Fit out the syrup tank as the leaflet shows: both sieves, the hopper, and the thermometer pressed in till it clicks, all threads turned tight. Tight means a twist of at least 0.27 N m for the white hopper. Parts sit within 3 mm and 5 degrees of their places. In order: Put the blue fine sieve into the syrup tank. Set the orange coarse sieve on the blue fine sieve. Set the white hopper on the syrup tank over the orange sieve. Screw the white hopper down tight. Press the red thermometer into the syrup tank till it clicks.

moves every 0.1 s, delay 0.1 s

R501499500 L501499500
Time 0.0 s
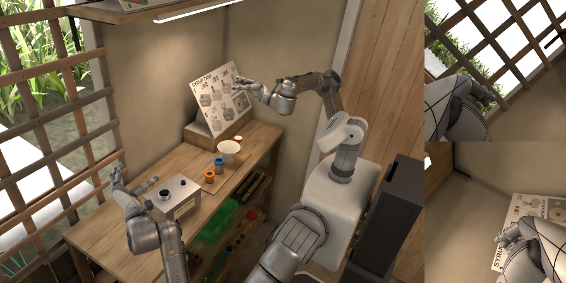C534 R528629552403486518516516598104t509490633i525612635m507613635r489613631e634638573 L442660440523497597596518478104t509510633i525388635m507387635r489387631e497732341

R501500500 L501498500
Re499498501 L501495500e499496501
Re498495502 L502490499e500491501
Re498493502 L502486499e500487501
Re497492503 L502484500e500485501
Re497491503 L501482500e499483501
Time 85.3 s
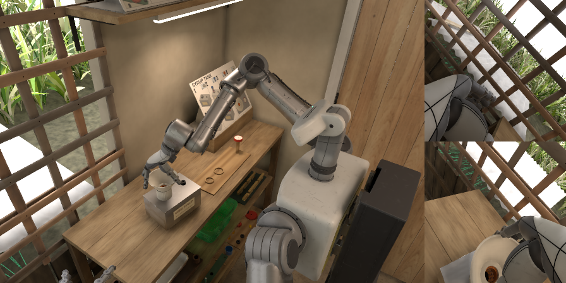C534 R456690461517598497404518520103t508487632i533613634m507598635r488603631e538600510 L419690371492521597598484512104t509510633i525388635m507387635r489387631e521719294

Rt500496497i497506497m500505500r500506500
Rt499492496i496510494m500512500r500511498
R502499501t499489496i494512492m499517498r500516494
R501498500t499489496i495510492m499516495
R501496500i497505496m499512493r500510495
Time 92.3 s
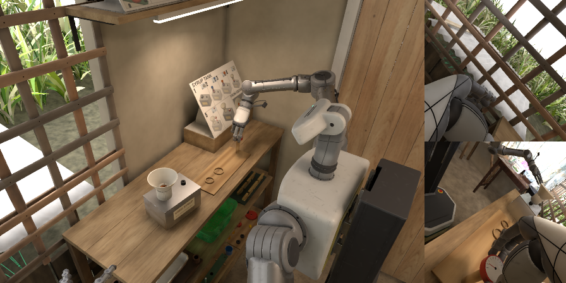C534 R536708571487599503461497408037t514524634i526577636m507578635r489544569e622633557 L420690372492521597598484512104t509510633i525388635m507387635r489387631e521719294

R501459499t501516497r500500497e501485496
R501455499t501516497r500500497e502486496
R499457497500501500500t501517496r500501497
R490467485500509500500t501517496i499492498r500501497
R480477470500518499500t501517496r500501497
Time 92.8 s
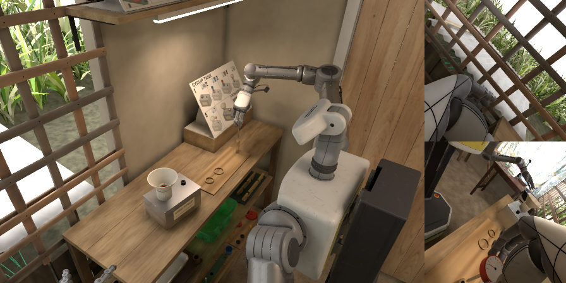C534 R535686569486599504459498409036t514524634i526576635m507577635r489544564e625625554 L420689371492521597598484512104t509510633i525388635m507387635r489387631e521719294

R473485461500523500500t501517496r500501497
R470490457500525501500t501517496e505488494
R470494456500526501500t501517496r500501499e500487495
R470496456500525501500t501517496r500501499e494487497
R470498456500525501500t501517496e488487498
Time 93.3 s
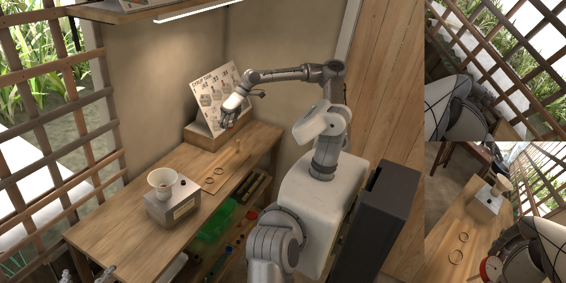C534 R520680549491599510424499435036t514524634i526576635m507577635r489546561e628619551 L420689371492521597598484512104t509510633i525388635m507387635r489387631e521719294

R470498456500525501500t501517496e481486498
R469498454500525502500t501517496
R469498454500524502500t501517496
R470499454500524502500t501517496
R470500455500525502500t501517496
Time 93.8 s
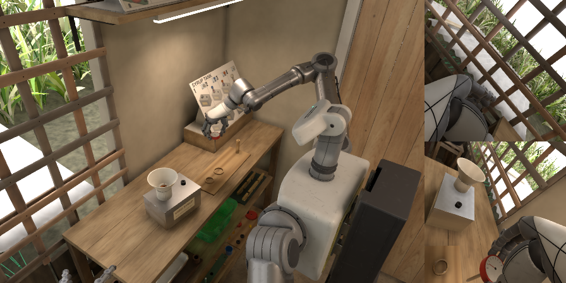C534 R504679525497599513403500476036t514524634i526576635m507577635r489546560e615612551 L420690371492521597598484512104t509510633i525388635m507387635r489387631e521719294

R469500456500525502500t501517496
R469500456500525502500t501517496e433490489
R469500456500525501500t501517496e429486480
R470499456500524501500t501517496e429486472
R470499457501524501500t501517496e430487464
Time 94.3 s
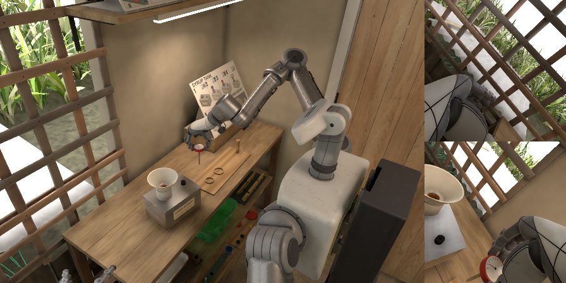C534 R487680502502599513403499523036t514524634i526576635m507577635r489546560e583607546 L419690371492521597598484512104t509510633i525388635m507387635r489387631e521719294

R472500459501523500500t501517496e435488459
R478500467500519500500t501517496e450491463
R486499478500513501500t501517496
R495499490501506501500t502517496
R500499497t502517496
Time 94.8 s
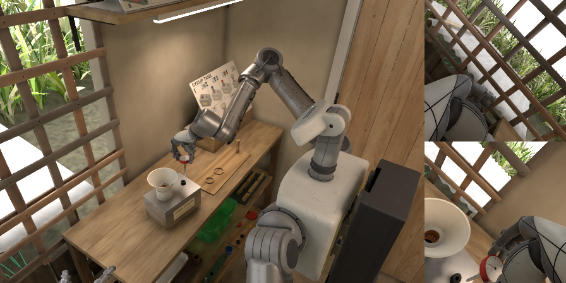C534 R475680485506599512416498554036t514524634i526576635m507577635r489546560e554601528 L419690371492521597598484512104t509510633i525388635m507387635r489387631e521719294

R501500500500500500500t502517496
Rt502517496
R501499499t502517496
R499499495t502517496
R497500492t502517496
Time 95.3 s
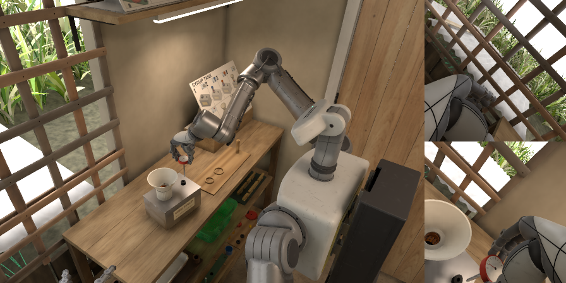C534 R474680484506599513416498554036t514524634i526576635m507577635r489546560e552601527 L419690371492521597598484512104t509510633i525388635m507387635r489387631e521719294

R497503493500500499500t502517496
R498506496t502517496
R500507499t502517496
R502507501t502517496
R502506501t502517496
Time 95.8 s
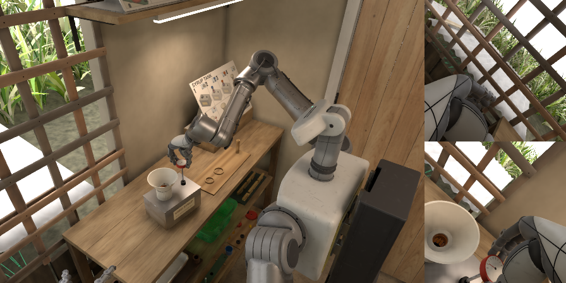C534 R473683482507599513416499554036t514524634i526576635m507577635r489546560e549602525 L419690371492521597598484512104t509510633i525388635m507387635r489387631e521719294

R501506500t502517496
R501505500t502517496
R502504500t502517496
Rt502517496
Rt502517496
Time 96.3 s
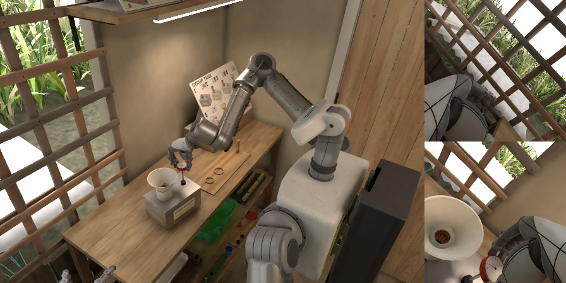C534 R473686482507599513416499554036t514524634i526576635m507577635r489546560e548605525 L419690371492521597598484512104t509510633i525388635m507387635r489387631e521719294

R501499500
hold
R501500500t502521495i498490498m500490497
R502507500t503529491i498485496m499485495
R502515500t503531491i498484496
R501521500t504531490i498483496m499484494e491511500
R502523500t504531490
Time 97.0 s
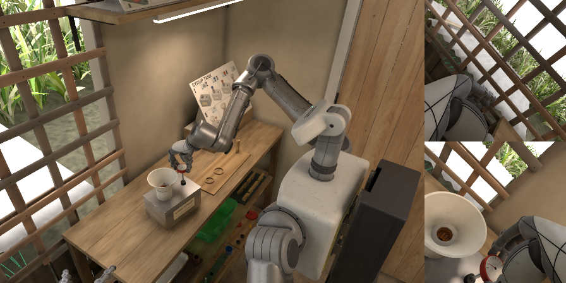C534 R473689482506599513416499554035t514524634i526576635m506577635r489546560e546607525 L420690371492521597598484512104t509510633i525388635m507387635r489387631e521719294

R502519500t504532490
R502517500t504531490
R502519500t503531490m500485495
R501518501t503531490
R502516500t503531490
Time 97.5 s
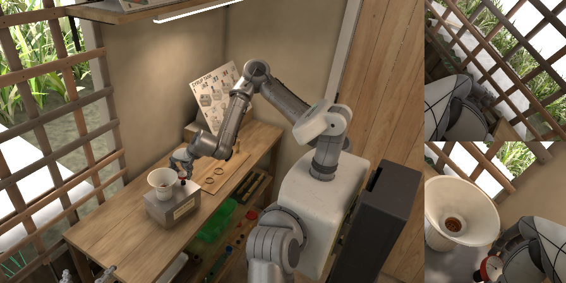C534 R473698482506599513416498554035t514524634i526575635m506576635r489546560e543612526 L420690371492521597598484512104t509510633i525388635m507387635r489387631e521719295

R502515500t503532490
R502515500t503531490
R502515500t503531490
Rt503531490
R502508500t503532490
